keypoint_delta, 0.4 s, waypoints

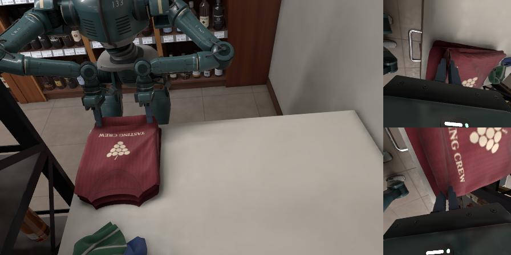R -414 795 781, 1 92 -38, 4 -38 -92, 8. L -213 794 787, 2 92 -39, 5 -39 -92, 8. Base. Camera 1678, -4 73 68, 100 6 0

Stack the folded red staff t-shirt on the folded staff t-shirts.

R500500500500498497500502505 L501500500499502505499499497 B500500500
